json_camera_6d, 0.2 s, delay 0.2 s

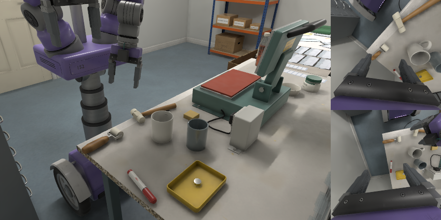R -212 -176 565, -1 86 50, 68 -36 64, 94. L -145 -98 818, -16 92 36, 98 20 -8, 78. Camera 534, 1 -86 -50
{"right": {"position": [-0.212, -0.176, 0.565], "rotation": [-0.736, -0.349, 0.580, 0.677, -0.364, 0.639], "gripper": 0.094}, "left": {"position": [-0.145, -0.098, 0.818], "rotation": [0.142, -0.340, 0.930, 0.977, 0.199, -0.077], "gripper": 0.078}}

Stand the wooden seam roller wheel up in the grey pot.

{"right": {"position": [-0.212, -0.176, 0.565], "rotation": [-0.736, -0.350, 0.580, 0.677, -0.364, 0.639], "gripper": 0.094}, "left": {"position": [-0.168, -0.037, 0.822], "rotation": [0.417, -0.201, 0.886, 0.887, 0.304, -0.349], "gripper": 0.078}}
